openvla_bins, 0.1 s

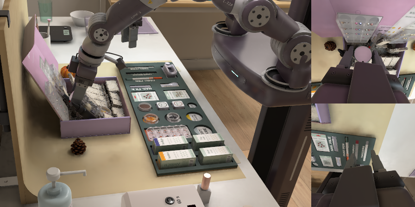R -98 -228 1395, -8 85 53, -53 -49 70, 46. L -226 -25 1087, -39 75 54, -8 -61 79, 57. Base. Camera 674, 9 -85 -52

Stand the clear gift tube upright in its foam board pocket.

128 128 128 128 128 128 125 128 128 128 128 128 128 147 128 128 128
